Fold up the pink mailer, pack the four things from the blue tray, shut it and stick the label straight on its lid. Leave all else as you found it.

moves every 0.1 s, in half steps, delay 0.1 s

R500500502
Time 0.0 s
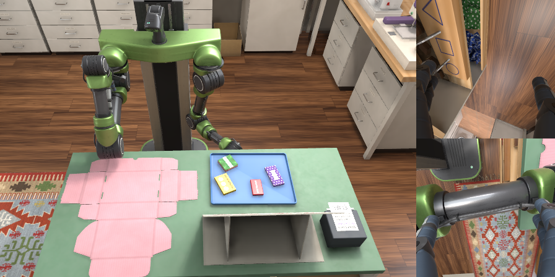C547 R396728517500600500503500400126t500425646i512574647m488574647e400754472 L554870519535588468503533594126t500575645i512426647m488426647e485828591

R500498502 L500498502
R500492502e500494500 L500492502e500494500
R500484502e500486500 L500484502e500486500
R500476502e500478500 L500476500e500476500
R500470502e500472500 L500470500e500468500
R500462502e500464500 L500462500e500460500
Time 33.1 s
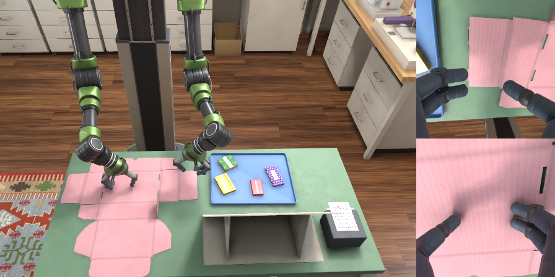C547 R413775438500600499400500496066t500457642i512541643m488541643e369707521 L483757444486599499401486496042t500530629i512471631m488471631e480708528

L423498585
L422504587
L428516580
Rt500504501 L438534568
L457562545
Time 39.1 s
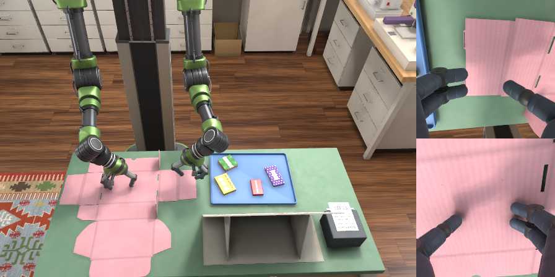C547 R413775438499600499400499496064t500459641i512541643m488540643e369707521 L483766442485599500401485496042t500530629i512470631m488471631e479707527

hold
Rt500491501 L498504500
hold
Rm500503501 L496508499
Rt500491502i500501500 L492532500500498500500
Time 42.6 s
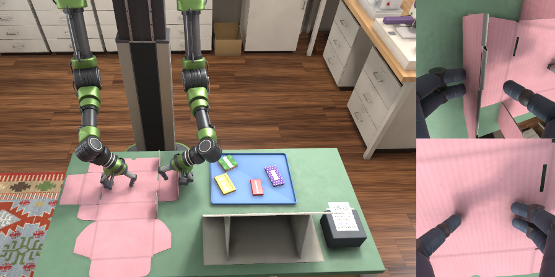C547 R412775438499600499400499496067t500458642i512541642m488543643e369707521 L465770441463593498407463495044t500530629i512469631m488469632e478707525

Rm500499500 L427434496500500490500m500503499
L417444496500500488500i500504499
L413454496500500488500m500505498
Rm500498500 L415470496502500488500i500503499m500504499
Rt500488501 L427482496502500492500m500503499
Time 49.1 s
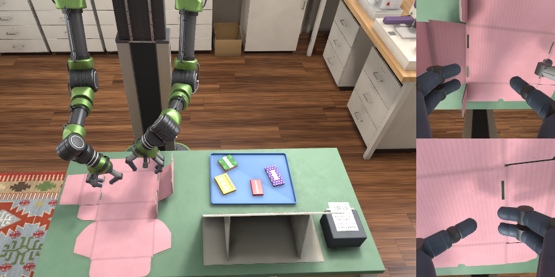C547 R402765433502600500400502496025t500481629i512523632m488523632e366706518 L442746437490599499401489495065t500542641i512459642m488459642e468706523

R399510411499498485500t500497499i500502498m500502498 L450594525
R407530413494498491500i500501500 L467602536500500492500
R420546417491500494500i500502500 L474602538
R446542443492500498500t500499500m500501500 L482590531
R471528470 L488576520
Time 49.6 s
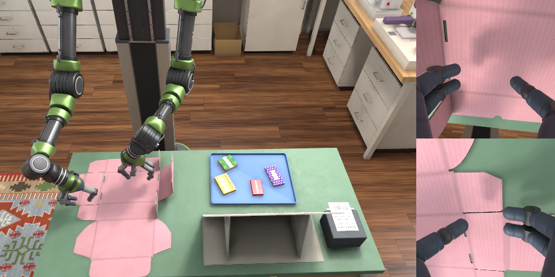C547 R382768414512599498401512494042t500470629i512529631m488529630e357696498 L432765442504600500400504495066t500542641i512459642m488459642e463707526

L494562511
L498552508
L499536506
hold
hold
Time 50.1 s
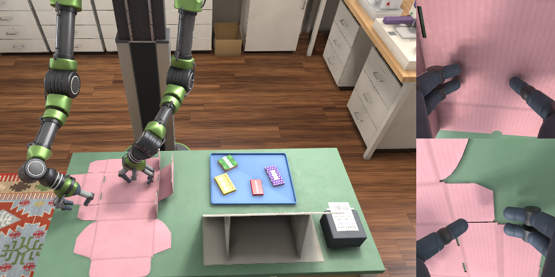C547 R379770411512599496401512494043t500470629i512529631m488529630e356692493 L430775444501600499400501495064t500541640i512459642m488459642e464707527

Lt500502502
Li500500501m500501501
Lt500503502
hold
R497508495 Lt500503503m500501501
R495510493 Lt500504503i500499501
R496512491 Lm500501501
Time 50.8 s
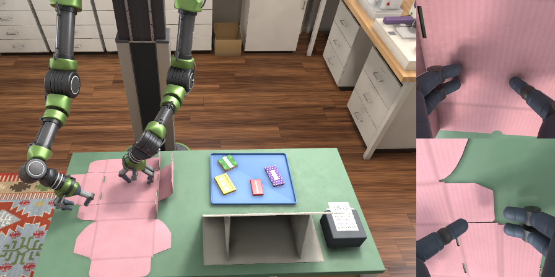C547 R379771411512599496401511494043t500470629i512529631m488529630e356692493 L430775444501600499400501495064t500541641i512459642m488459642e464707527

hold
Lt500505502m500501501
hold
hold
R504526491500498498500 Lt500505502i500498501
R509546487501498496500 Lt500506502
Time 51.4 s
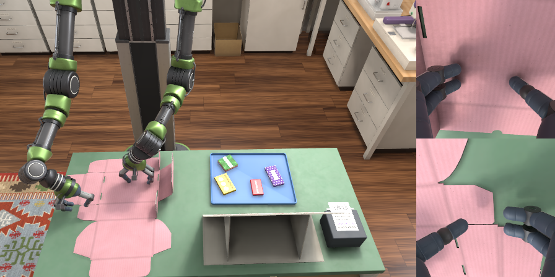C547 R379771411512599496401512494043t500470629i512529631m488529630e356691492 L430775444501600499400501495064t500541641i512460643m488459643e464707527

R509552485
R506544489498500498500
R506530491 Lm500500501
R509518494 Li500497500
R513516496 Lt500507502
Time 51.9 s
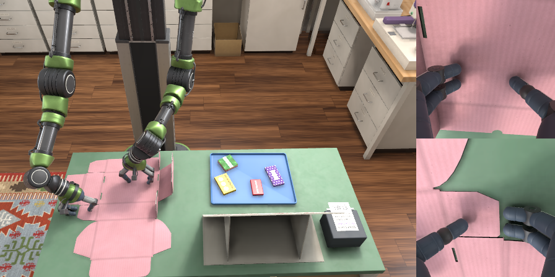C547 R381778409513599495401513494043t500470629i512529630m488529629e355684485 L430775444501600499400501495064t500541642i512460643m488459643e464707527

R515514497
Rm500500502
R507510497m500500502 Li500501500
R506498499m500499502 Lt500508502
R508484500503498496500m500499502
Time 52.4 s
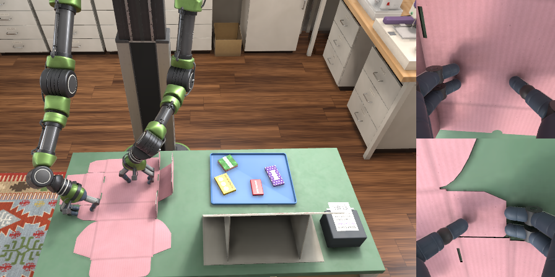C547 R383778410513599495401513494044t500470629i512531631m488531630e357685486 L430775444501600499400501495065t500541642i512458643m488459643e464707527

R512468500502498492500m500497501
R515458499503498486500i500498499
R518454499502500480500m500493498 Lt500508501m500499500
R525454499503500474500m500490498 Li500501500
R535458499502498470500m500488497 Lt500509501
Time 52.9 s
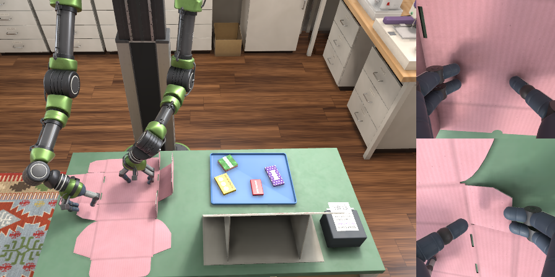C547 R385770410519598496402519493047t500470629i512530630m488537633e357690490 L430775444501600499400501495065t500541642i512458643m488460643e464707527

R543466500502498470500m500486496
R557482501502498478500m500483496
R569502503m500483497 Li500502500
R581524503500500500500i500501501m500486500 Lt500510502
R587542504500502508500i500506504m500492503
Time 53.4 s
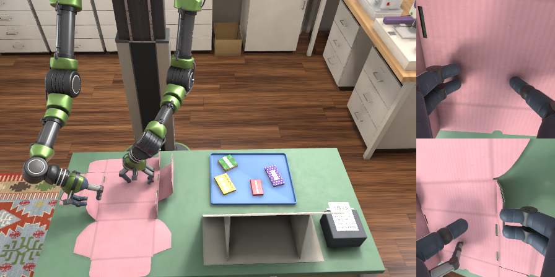C547 R396760410534594497406534492037t500470629i512523626m488524625e357691492 L430775444501600499400501495065t500541641i512458643m488460642e464707527

R584558506500502512500i500509506
R573552502500502512500i500503501m500504504 L499530506m500498501
R557554503498500508500i500500501m500506503 Lm500497501
R541556500i500499499m500507502
R525548499500500502500m500506501 Lm500496501
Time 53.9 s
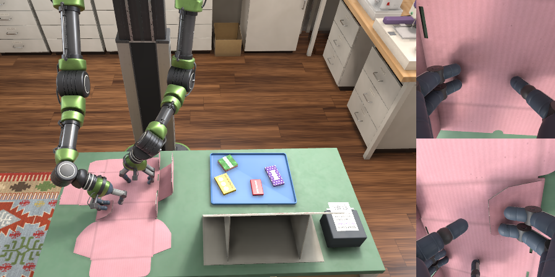C547 R413771412527596497404526493040t500470629i512530631m488524631e366691492 L430775444500600499400500495065t500542642i512459642m488460642e464707527

R513538498m500505501
R504522499m500504501
R502516500i500500501m500505502 Lm500496501
R502502500m500505503
R502484500m500506504 Li500499500
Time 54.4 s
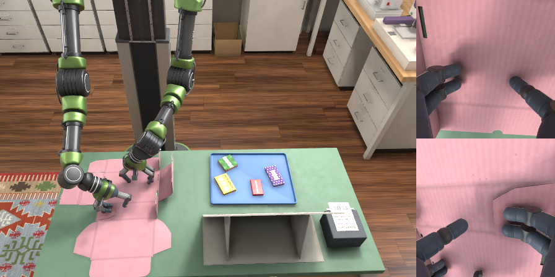C547 R415775412525597496403525493042t500470629i512529629m488527629e368687487 L430775444500600499400500495064t500541642i512460643m488459643e464707527

R502454500 Lm500496501
R498428500 Lt500510501
R485410503
R469412514502500500500m500499500
R441432533505500505500m500498499
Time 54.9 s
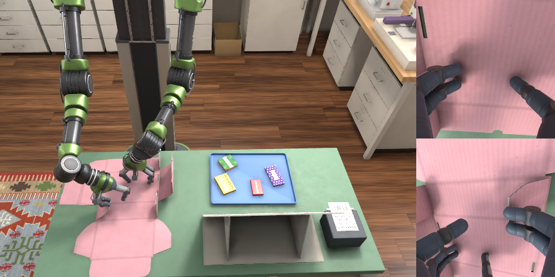C547 R415762412526597496404525493044t500470629i512529631m488533632e368693495 L430775444501600499400500495065t500542641i512460642m488460642e464707527

R414458555509500508500m500497498 Lt500510501m500495501
R402482575510500510500
R403494589508500510500
R413502601504500509500
R420506609502500509500 Li500498500
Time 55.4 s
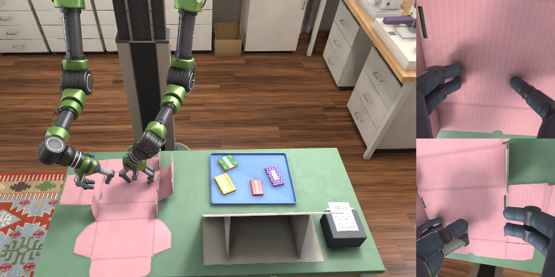C547 R400754424521598500402521494043t500470629i512529631m488530631e362702509 L430775444501600499400501495065t500542641i512459642m488460642e464707527

R424510612502500509500
R426514612502500509500 Lm500494501
R431526605 Lt500511502
R438544598503500507500 Li500501500
R447572586
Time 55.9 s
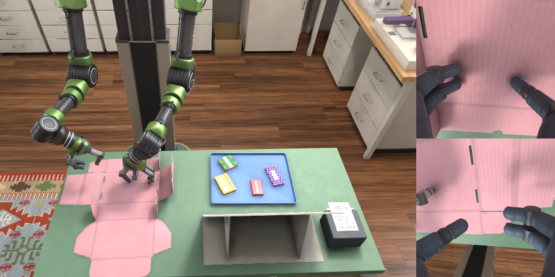C547 R385755448515599500401515494043t500470629i512529631m488530631e360710532 L430775444501600499400501495065t500542641i512458642m488460642e464707527

R458590571
R473574546
R486544522
Lm500493501
hold
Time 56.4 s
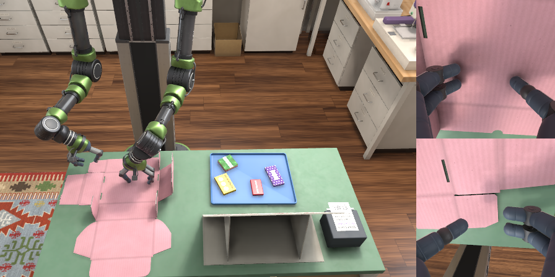C547 R377768462514599501401514495043t500470629i512529631m488530631e361712544 L430775444500600499400500495065t500542641i512459642m488460642e464707527

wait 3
R494506497 Lt500512502
hold
R493506497
hold
hold
Lt500512501
hold
R498520498
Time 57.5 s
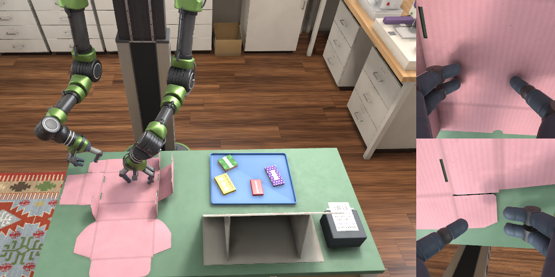C547 R377769462513599501401513495043t500470629i512529631m488530631e361712544 L430775444500600499400500495066t500542642i512459642m488459642e464707527

R500550498
R500566498 Lm500494502
R501560496
R503538496
R507520497
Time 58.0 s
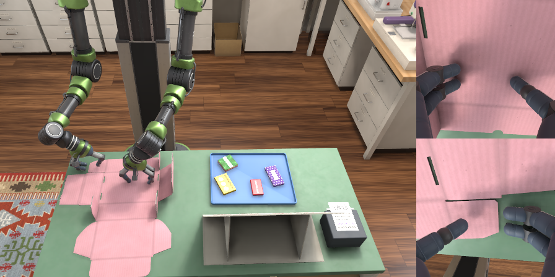C547 R377776462514599501401514495043t500470629i512529631m488530631e361712543 L430775444501600499400501495066t500542642i512459642m488459643e464707527

R511510498 Lt500512501
R513510498
R510510500
R506508499m500500501 Lm500495501
R504500499500500498500i500499501
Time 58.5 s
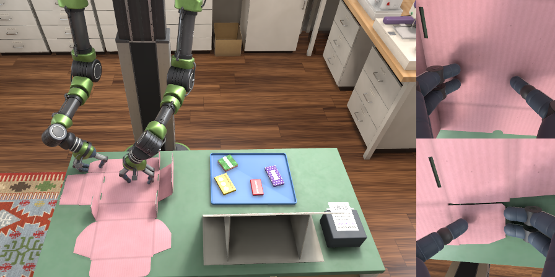C547 R380778462513599501401513495044t500470629i512530630m488530630e361712543 L430775444501600499400501495066t500542642i512459642m488459643e464707527

R506486499m500498501
R508472500501500494500
R512458500502500488500i500496499m500496499
R516452499501500482500m500494498
R524452501503500476500i500493498m500492498 Lt500513501m500495500
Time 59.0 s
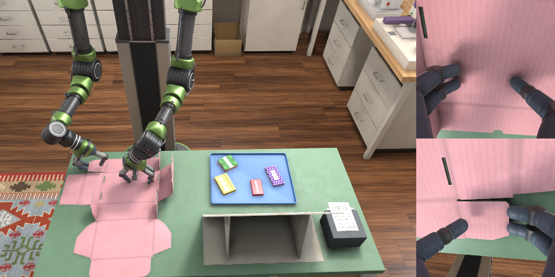C547 R381773462515599501401515495048t500470629i512534632m488534632e361712544 L430775444501600500400501495066t500542642i512459642m488458643e464707527

R533456500501500472500i500491498m500491498
R541462500502500468500i500490498m500490498 Lm500496500
R553478500501500474500i500490498m500489498
R567496501i500491499m500490499
R579518501501498496500 Lm500497501
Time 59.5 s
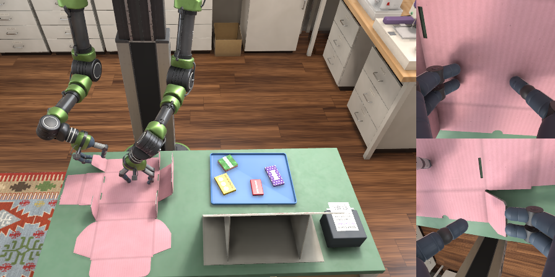C547 R388762462532595501405532496042t500470629i512529628m488529628e361712545 L430775444501600499400501495066t500541641i512459642m488458642e464707527

R585536502500498508500i500501504m500500504
R583552502502500513500i500506506m500505506 Lt500513501
R575550502500500512500i500506502m500505503
R558554503500500510500i500505501m500505503
R542560502m500505502 Lt500512501
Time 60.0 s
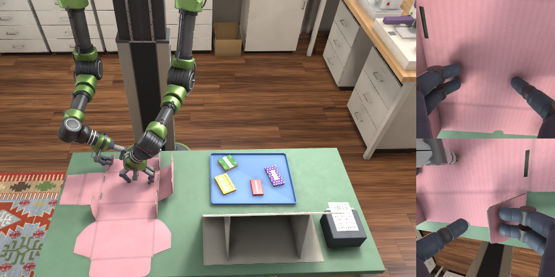C547 R406767463528596502404528495039t500470629i512525630m488525630e362712546 L431775444501600500400501495066t500543641i512460642m488459642e464707527

R525552499i500502500
R511538498m500503500
Lt500511501
Ri500501501
R500502498 Lt500511502
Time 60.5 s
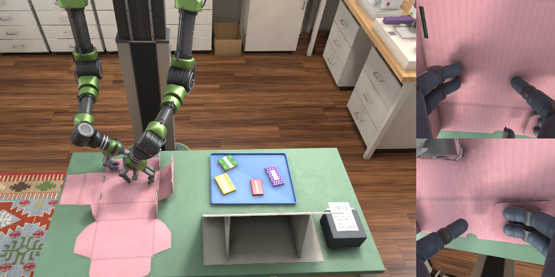C547 R412775463525597501403525495042t500470629i512529629m488529629e363712545 L430775444501600499400501495066t500543641i512460642m488459642e464707527

R502478498
R500448498i500501502 Lm500497502
R496416497m500501501
R477408492i500499500
R451420478500500502500m500499499 Lm500497501
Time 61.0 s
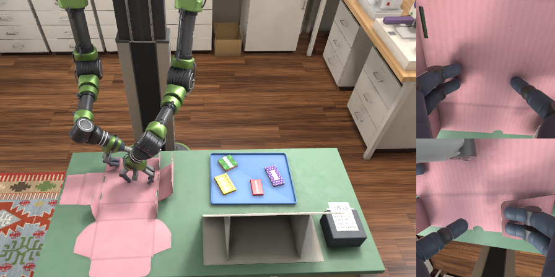C547 R413769463525597502403525495044t500470629i512530631m488531632e363712546 L430775444501600500400501495066t500542642i512459642m488458643e464707527

R420444462501500504500i500500499m500498499
R396466449500500508500
R381486440502500511500
R374502437502500511500
R374514435502500511500 Lm500498501
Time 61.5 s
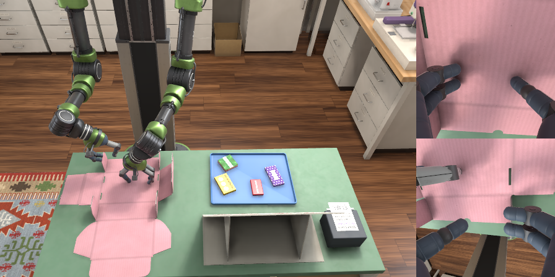C547 R398754456522597501403522495043t500470629i512530630m488530631e362712541 L430775444501600499400501495066t500542642i512460642m488459643e464707527

R374522433500500510500
R376528433500500510500
R378534434500498510500
R387550440
R399574444
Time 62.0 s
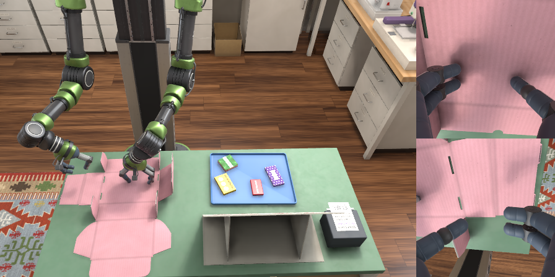C547 R374757444517599501402517495043t500470629i512530630m488530631e356708525 L430775444501600499400501495066t500542642i512460642m488459643e464707527

R424576459499500504500 Lt500511501
R454554475
hold
hold
hold
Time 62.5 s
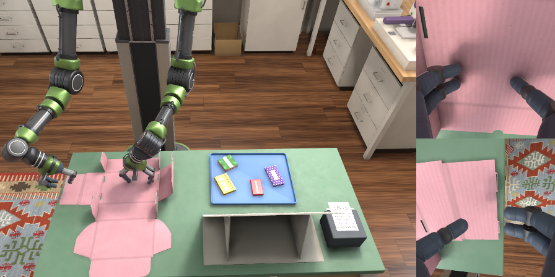C547 R358768435514599501401514495043t500470629i512530630m488530631e350704514 L430775444501600500400501495066t500542642i512460642m488458643e464707527

Lt500510501
hold
R497508495
Lm500499500
R497508495
R497508495
Lt500510502m500499501
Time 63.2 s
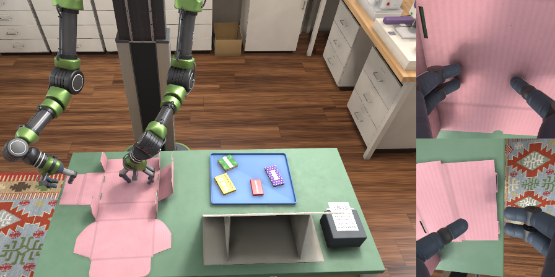C547 R358768435514599500401514495043t500470629i512530630m488530631e350704514 L430775444501600499400501495066t500542641i512460642m488458642e464707527

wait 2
R497536495 Lm500500501
R499564496502498500500
R501570496
R501554494
R505532495
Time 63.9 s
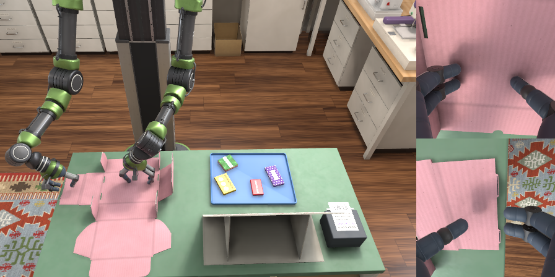C547 R358774435514599501401514495043t500470629i512530630m488530631e350703512 L430775444500600499400500495066t500542642i512459642m488458642e464707527

R509516496
R513512498
R513512498
R509510498i500500501
R504508499 Lm500501501
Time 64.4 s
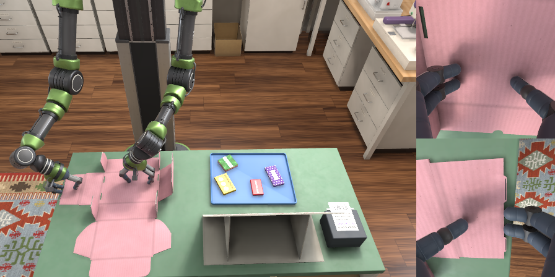C547 R360778435513599501401513494043t500470629i512530630m488529630e351703511 L430775444500600499400500495066t500542642i512459642m488458642e464707527

R502498498i500499501
R504486499500500498500i500498501
R506472499501500494500m500498500
R508464500500500490500
R513460498501500486500i500495499m500496499
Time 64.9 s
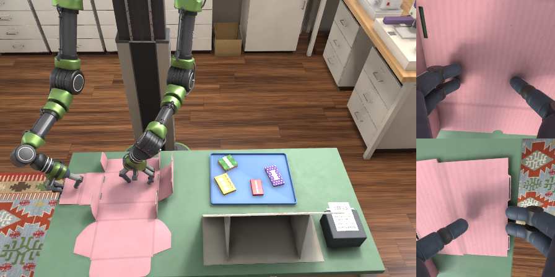C547 R361776435513599501401513494045t500470629i512532632m488532632e351703513 L430775444500600500400500495066t500542642i512459642m488458643e464707527

R518458499501500484500i500494498m500494498
R525458499502500478500i500493498 Lm500502501
R531462500503498474500i500492498m500493498
R535468501503498472500i500492498m500492498
R541476500503498474500i500492498
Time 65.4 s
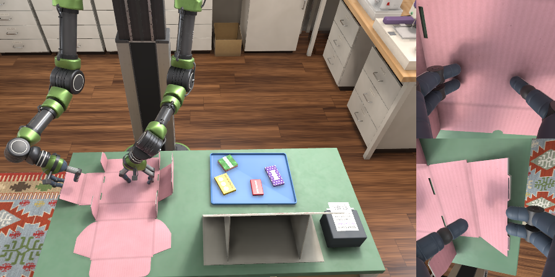C547 R365765435524597501403524495046t500470629i512533631m488533631e351704514 L430775444501600499400501495066t500542642i512459642m488458643e464707527

R549488501502500480500m500494499
R555500500 Lm500503501
R538526501m500499501
R515554499i500501502m500502503
R490580498502500500500i500504504m500505504 Lt500509501
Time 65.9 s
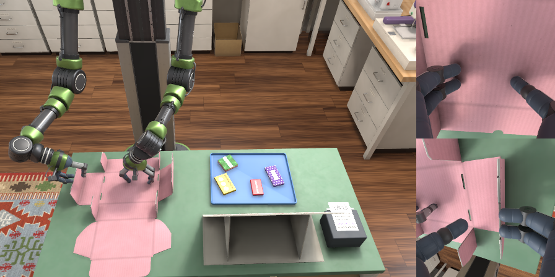C547 R376760435537593502407537495036t500470629i512523627m488522627e353704515 L430775444501600499400501495066t500543642i512459642m488459643e464707527

R480594498502500502500i500509507m500509507
R493560495i500506503m500506503
R517518497500500500500i500505502m500504501 Lt500508501
R539476499m500502500
R549450501500500502500i500502500m500500499
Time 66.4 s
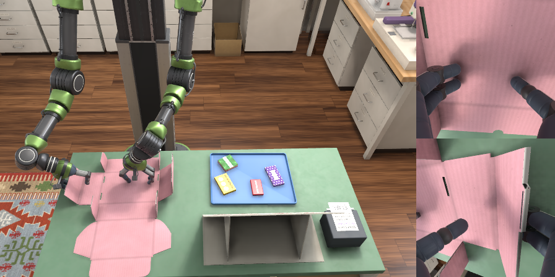C547 R375772435536593502407536495043t500470629i512530632m488530632e352703512 L430775444501600500400501495066t500543642i512459642m488459643e464707527

R557436501499498506500i500500499
R567436501500500508500i500498499
R577446501500500510500m500495498
R583458502500500512500i500495499m500495498
R581476503500498510500i500495499m500495499 Lm500502500
